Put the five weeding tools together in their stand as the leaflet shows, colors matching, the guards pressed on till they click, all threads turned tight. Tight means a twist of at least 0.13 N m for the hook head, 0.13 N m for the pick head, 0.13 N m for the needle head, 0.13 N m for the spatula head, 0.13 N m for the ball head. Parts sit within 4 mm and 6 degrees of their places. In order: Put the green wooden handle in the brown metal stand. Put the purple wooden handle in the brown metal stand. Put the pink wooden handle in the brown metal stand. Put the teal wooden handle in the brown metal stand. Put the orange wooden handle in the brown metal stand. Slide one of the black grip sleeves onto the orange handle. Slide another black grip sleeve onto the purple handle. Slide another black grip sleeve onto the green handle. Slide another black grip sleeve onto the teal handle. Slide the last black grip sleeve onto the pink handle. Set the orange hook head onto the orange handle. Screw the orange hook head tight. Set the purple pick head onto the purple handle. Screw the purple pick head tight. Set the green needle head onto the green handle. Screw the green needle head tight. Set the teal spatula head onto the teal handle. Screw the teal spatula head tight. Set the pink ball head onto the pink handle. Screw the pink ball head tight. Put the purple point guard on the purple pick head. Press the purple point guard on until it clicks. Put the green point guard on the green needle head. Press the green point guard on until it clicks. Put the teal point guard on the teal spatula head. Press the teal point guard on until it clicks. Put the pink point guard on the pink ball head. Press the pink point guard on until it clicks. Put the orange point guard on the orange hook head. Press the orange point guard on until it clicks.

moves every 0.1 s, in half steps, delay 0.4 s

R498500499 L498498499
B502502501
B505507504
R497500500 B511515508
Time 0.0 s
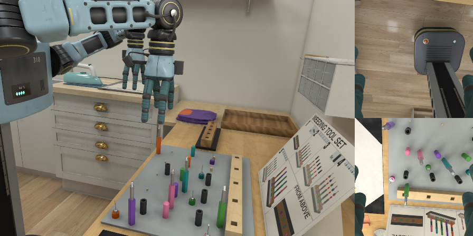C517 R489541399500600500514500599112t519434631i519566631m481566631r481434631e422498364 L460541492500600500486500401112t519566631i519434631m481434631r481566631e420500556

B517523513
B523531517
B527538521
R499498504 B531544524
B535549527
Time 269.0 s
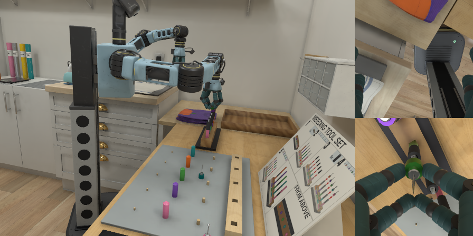C517 R544573544500600500573500431014t519485631i519515630m481507627r481494627e511530475 L503541628500600500520500402112t519566631i519434631m481434631r481566631e444500675

R498522499e500502500
R497528498
R497526498
R497522498
R498520499
hold
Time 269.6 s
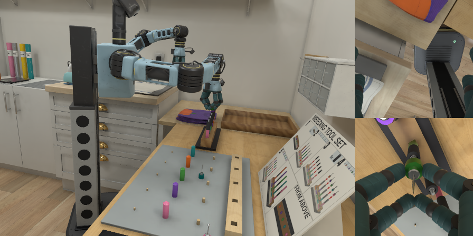C517 R544574544500600500573500432014t519485631i519515630m481507627r481494627e511530475 L503541628500600500520500402112t519566631i519434631m481434631r481566631e444500675

hold
hold
R495502504500542500500
R493502510500584500500
R491502516500620500500
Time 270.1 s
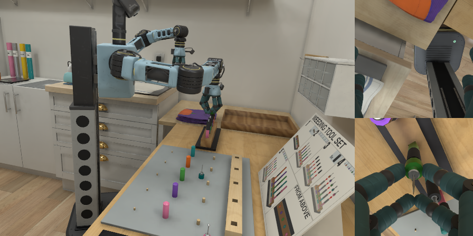C517 R543579544500600500573500432014t519485631i519515630m481507627r481494627e511531475 L503541628500600500520500402112t519566631i519434631m481434631r481566631e444500675

R492502519500628500500e506504516
R493502513500598500500
R497502508t500505498i500491497m500498500r500501500
R498502503500528500500t500502499i500497499m500499500
R497500500500516500500t500499500i500501500m500501500r500499500
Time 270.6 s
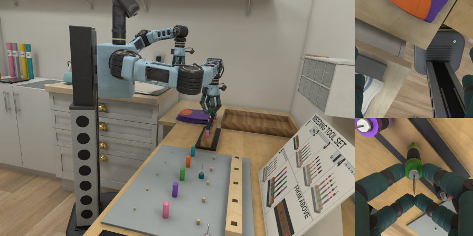C517 R543579545500600500548500412013t519485631i519515630m481507627r481494627e511532475 L503541628500600500520500402112t519566631i519434631m481434631r481566631e444500675

Rt500497500i500503500m500503500r500497500
R498500499t500496500i500504500m500504500r500496500
R498500499
Ri500501500m500504501r500495501
Ri500501500m500506502r500493502
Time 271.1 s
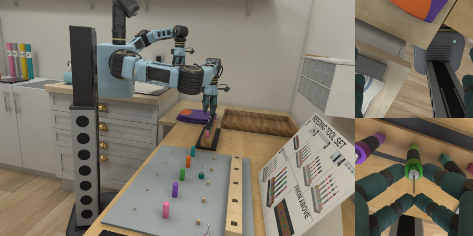C517 R542579547500600500506500400015t518484631i519516630m481508628r481493628e512532477 L503541628500600500520500402112t519566631i519434631m481434631r481566631e444500675

Rm500507503r500492503
R498498499500492500500t500499500m500506502
R500498493500452500500m500505502r500496502
R502498487500406500500i500501501r500497501
R504500481500370500500
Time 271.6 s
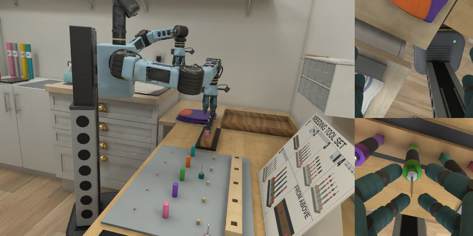C517 R542579547500600500504500400023t518480631i519519630m481513628r481487628e512532477 L503541628500600500520500402112t519566631i519434631m481434631r481566631e444500675

R508500479500352500500e497490488
R514500481500346500500
R519498484500342500500
R523498489500342500500
R522498494500342500500
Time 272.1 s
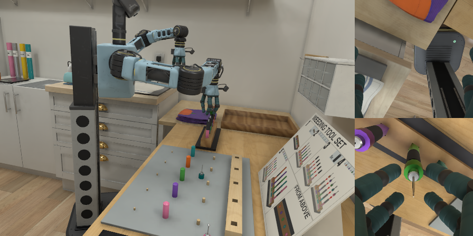C517 R543579545500600500540500408025t518479631i519521631m481520631r481480631e511532476 L503541628500600500520500402112t519566631i519434631m481434631r481566631e444500675

R523498499500342500500e505496514
R521500505500342500500e507490517
R520500510500342500500
R516500512500350500500t500504501i500494500m500495500r500505500
R510498510500392500500
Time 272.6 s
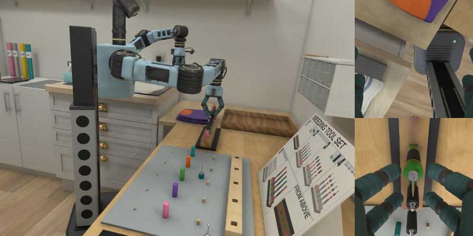C517 R546579543500600500599500489025t518479631i519521631m481520631r481480631e511531475 L503541628500600500520500402112t519566631i519434631m481434631r481566631e444500675

R504498505500442500500t500505500i500494500m500495500r500505500
Ri500496499m500496499r500504499
R498498496500504500500t500506498i500491497m500492497r500508497
R493498493500546500500t500508496i500486494m500488495r500512495
R488498489500592500500t500508497i500487495r500509496
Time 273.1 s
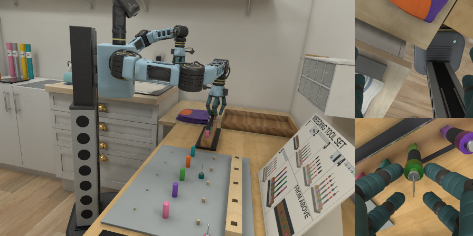C517 R550579544500600500562500578019t518482631i519517632m481517631r481483631e512530478 L503541628500600500520500402112t519566631i519434631m481434631r481566631e444500675

R482500487500628500500m500494498e494500484
R478500489500646500500r500503499
R476500492500652500500
R474500496500654500500
R474500501500654500500m500498499
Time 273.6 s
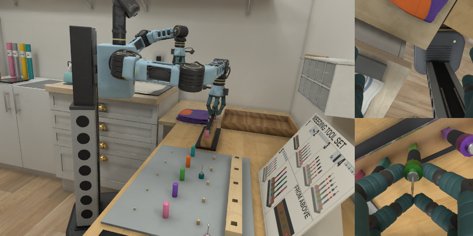C517 R550579544500600500569500572014t518485630i519514631m481507628r481493628e512530478 L503541628500600500520500402112t519566631i519434631m481434631r481566631e444500675

R476500505500654500500e498504496
R477500511500654500500t500506498i500489496r500502499
R481500513500654500500
R484500518500654500500m500498499
R489500519500646500500r500502500
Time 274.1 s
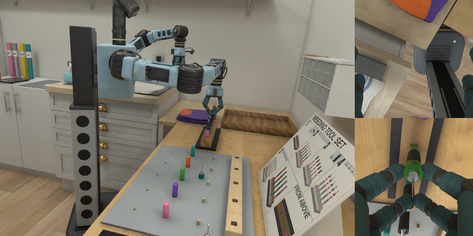C517 R546579543500600500598500481014t518485631i519514631m481506628r481493628e511531475 L503541628500600500520500402112t519566631i519434631m481434631r481566631e444500675

R492500514500608500500
R494498508500564500500t500505499i500492497m500499500r500501500e503500510
R496498505500530500500t500502500i500497499e502492504
R497498500500508500500t500499500i500501500m500501500r500499500
R500500493500462500500t500497500i500503500m500503500r500497500
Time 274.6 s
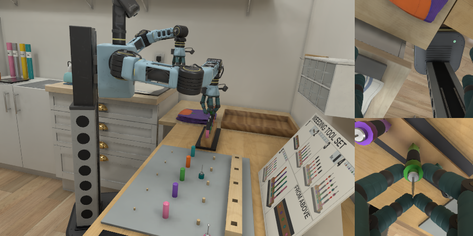C517 R543579546500600500534500406014t518485631i519515631m481507628r481493628e511533476 L503541628500600500520500402112t519566631i519434631m481434631r481566631e444500675

R502500484500410500500t500495500i500504500m500505500r500495500
R505500479500370500500m500504500
R511498478500350500500t500499500i500503500m500507501r500494501
R514498481500346500500m500507502r500493502e497496493
R518500486500344500500m500507502r500493502e500492497
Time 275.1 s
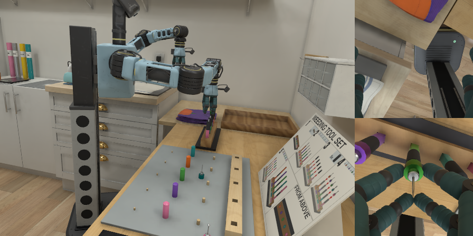C517 R542579547500600500509500400018t518483631i519517631m481508628r481492629e512532477 L503541628500600500520500402112t519566631i519434631m481434631r481566631e444500675

R520500490500342500500m500505502e500492500
R522500494500342500500t500499500r500497501e504490508
R523498499500342500500m500502501
R522498504500342500500
R520498510500342500500m500501500r500499500
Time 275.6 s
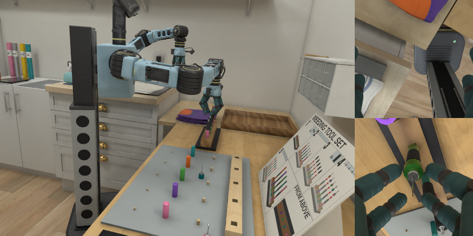C517 R545579543500600500586500449024t518480631i519520631m481517630r481483630e511532475 L503541628500600500520500402112t519566631i519434631m481434631r481566631e444500675

R516498512500350500500t500505500i500494500m500494500r500505500
R510498510500392500500m500494500r500505500
R504500505500442500500t500505500r500505500
Rt500503499i500496499m500496499r500503499
R498500499501504498500t500505498i500491497m500492497r500507497
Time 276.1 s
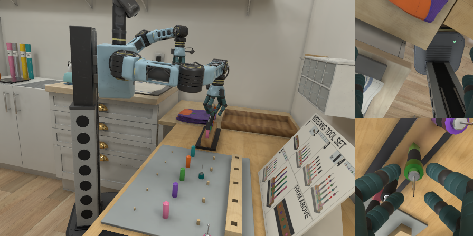C517 R549579543500600500586501550025t518479631i519520631m481520631r481480631e512530477 L503541628500600500520500402112t519566631i519434631m481434631r481566631e444500675

R495500494501546498500t500508497i500487495m500488495r500511496e497498493
R488498489501592498500m500491496e497494488
R482498487500628500500i500487495m500494498r500507498
R477498488500646500500i500488496m500497499r500503499
R474498491500652500500i500489496m500498499
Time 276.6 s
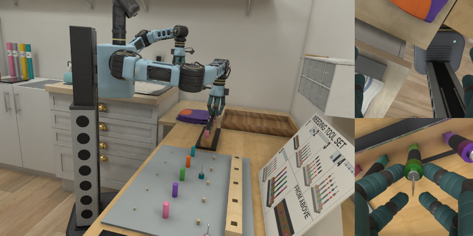C517 R551579545500600500555501583015t518484631i519516631m481512630r481487630e512531479 L503541628500600500520500402112t519566631i519434631m481434631r481566631e444500675

R474498496500654500500t501506498i500490496r500501499
R474498501500654500500i500491497m500499500e498504496
R476498505500654500500t500505499m500499500r500499500e498502496
R477500511500654500500i500492497m500499500e500504503
R479500515500654500500m500500499e503502507
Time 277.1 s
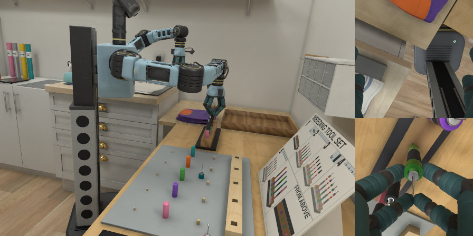C517 R548579543500600500598500522014t518485631i519515631m481506628r481493628e511531476 L503541628500600500520500402112t519566631i519434631m481434631r481566631e444500675

R484500518500654500500t500505498m500501500
R489500519500646500500t501504499i500493498r500500501
R492498514500608500500m500502501r500499501
Rt500503499i500495498m500501500
R498500503500530500500t500501499i500498499m500499500r500500499
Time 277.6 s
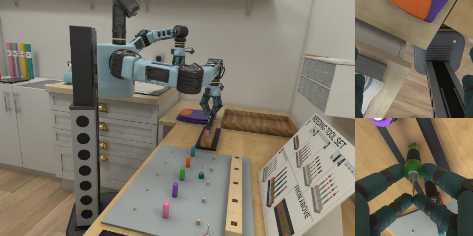C517 R543579544500600500568500427014t518485631i519515631m481506628r481492628e511532475 L503541628500600500520500402112t519566631i519434631m481434631r481566631e444500675

R499500502501516498500t499499500i500501500m500500499r500499500
Rt500497500i500503500m500503500r500497500
Rt500495500i500505500m500505500r500495500
hold
Rt500498500m500507502r500494501
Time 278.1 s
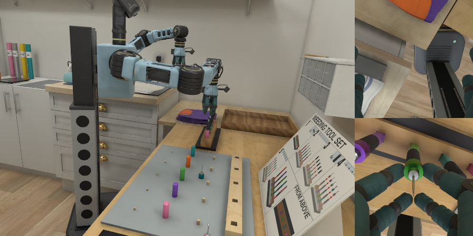C517 R542579547500600500508500400015t518484631i519515631m481508629r481491629e512532477 L503541628500600500520500402112t519566631i519434631m481434631r481566631e444500675

Rm500507502r500494502
Rm500507502r500495502
R497498498500492500500m500505501r500496501
R499498492500452500500
R502498484500406500500
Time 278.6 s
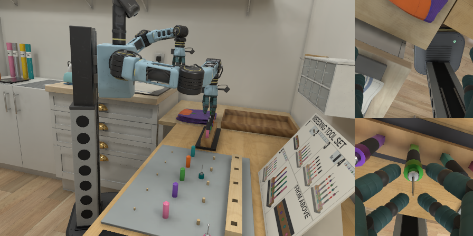C517 R542579547500600500503500400025t518479631i519520631m481513629r481486629e512532477 L503541628500600500520500402112t519566631i519434631m481434631r481566631e444500675

R505500479500368500500
R511500478500350500500e497494490
R514500481500344500500e497490490
R519498484500342500500e500488497
R520498490500342500500e502492504
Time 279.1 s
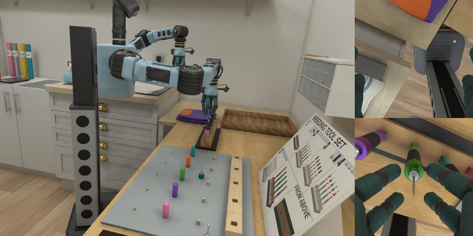C517 R542579546500600500522500403026t518479631i519521631m481520631r481480631e512532476 L503541628500600500520500402112t519566631i519434631m481434631r481566631e444500675

R522498494500342500500e503496507
R523498499500342500500e505498514
R522498504500342500500e507492517
R520498510500342500500
R518500513501350498500t500505500i500494499m500496500r500504500
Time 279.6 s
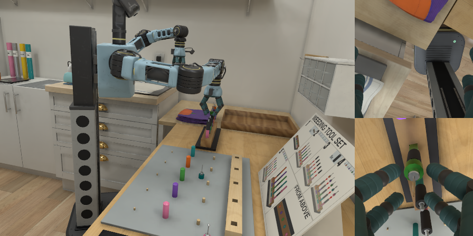C517 R545579543500600500595500469026t518479631i519521631m481520631r481480631e511531475 L503541628500600500520500402112t519566631i519434631m481434631r481566631e444500675

R510500510501392498500
R504500505501442498500t500505500i500494500m500496500r500504500
Rt500501500i500499500m500499500r500501500
R497498498500504500500t500504498i500494498m500495498r500505498
R493498493500546500500t500507497i500489495m500491496r500510496
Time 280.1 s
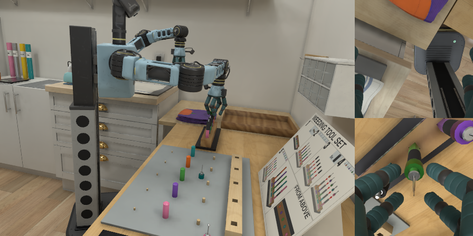C517 R550579544499600500574501568023t518480631i519520631m481519631r481481631e512530477 L503541628500600500520500402112t519566631i519434631m481434631r481566631e444500675

R488498489500592500500t500508497i500487495m500489496r500511496
R482500487500628500500e495504486
R478500489500646500500e495502486
R476498492500652500500r500503499e495500486
R475500497500654500500e497500490
